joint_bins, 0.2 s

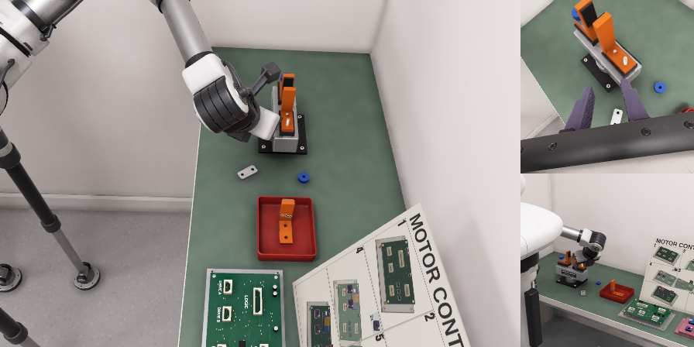R joints -53 111 96 121 107 99 -126, 725 76 135, 32 58 -75, 87 -50 -1, 37. Torso joints 633. Base. Camera 682 -535 781, 5 60 -80, 100 0 6

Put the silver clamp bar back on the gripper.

119 123 139 159 159 105 140 86 128 128 128 128
